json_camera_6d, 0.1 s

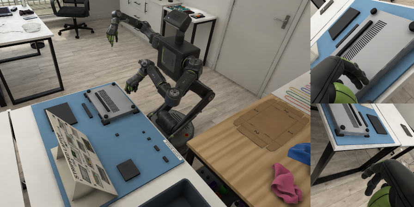R -340 -504 1746, -7 77 63, -28 59 -75, 59, tips 17 4 124, 19 95 125, 4 60 113, -10 40 66, -21 39 59. L -160 -85 1455, -7 77 63, 92 -20 35, 27, tips 15 -26 124, 24 -67 125, 7 -67 125, -10 -40 66, -21 -39 60. Base. Camera 954, 7 -77 -64
{"right": {"position": [-0.340, -0.504, 1.746], "rotation": [0.957, 0.232, -0.175, -0.282, 0.594, -0.753], "gripper": 0.059, "thumb": [0.017, 0.004, 0.124], "index": [0.019, 0.095, 0.125], "middle": [0.004, 0.060, 0.113], "ring": [-0.010, 0.040, 0.066], "little": [-0.021, 0.039, 0.059]}, "left": {"position": [-0.160, -0.085, 1.455], "rotation": [-0.396, -0.606, 0.691, 0.916, -0.202, 0.348], "gripper": 0.027, "thumb": [0.015, -0.026, 0.124], "index": [0.024, -0.067, 0.125], "middle": [0.007, -0.067, 0.125], "ring": [-0.010, -0.040, 0.066], "little": [-0.021, -0.039, 0.060]}, "base": [0.000, 0.000, 0.000]}

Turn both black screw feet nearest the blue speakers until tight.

{"right": {"position": [-0.340, -0.504, 1.746], "rotation": [0.957, 0.232, -0.176, -0.282, 0.594, -0.753], "gripper": 0.096, "thumb": [0.015, -0.012, 0.123], "index": [0.024, 0.104, 0.125], "middle": [0.006, 0.103, 0.125], "ring": [-0.010, 0.040, 0.065], "little": [-0.021, 0.039, 0.059]}, "left": {"position": [-0.160, -0.085, 1.455], "rotation": [-0.396, -0.605, 0.691, 0.916, -0.202, 0.348], "gripper": 0.026, "thumb": [0.015, -0.026, 0.124], "index": [0.024, -0.068, 0.125], "middle": [0.007, -0.067, 0.125], "ring": [-0.010, -0.041, 0.065], "little": [-0.022, -0.039, 0.059]}, "base": [0.000, 0.000, 0.000]}
